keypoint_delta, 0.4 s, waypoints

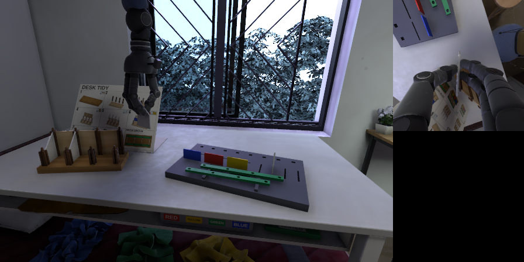R -175 144 679, -1 100 -4, -65 -4 -76, 0, tips 0 -12 177, 15 11 178, -15 11 179. Base. Camera 367, 0 31 95, 100 -1 0

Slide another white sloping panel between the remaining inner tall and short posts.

R423499510505500500489500505t500504498i500497499m500496498 B500500500
